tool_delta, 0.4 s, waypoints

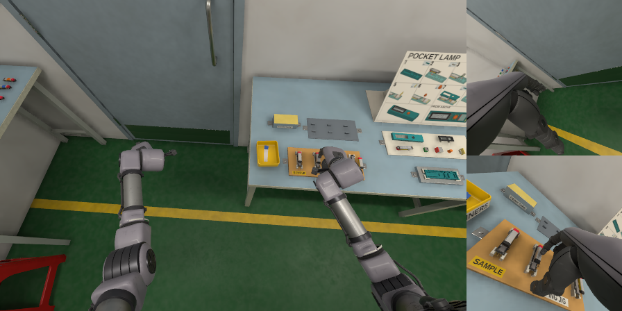R 359 775 319, 8 100 2, 19 -3 98, 37, tips 15 10 125, 24 81 126, 5 44 74, -11 40 66, -27 38 59. L -355 811 358, -20 98 -3, 60 10 -79, 96, tips 15 12 123, 26 -105 124, 5 -106 125, -16 -106 122, -40 -102 103. Base. Camera 1644, 0 91 42, 100 0 0

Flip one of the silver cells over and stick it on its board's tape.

R477509494504517500502t500500500i501504500m500500500r500500500l500500500 L499500500 B500500500
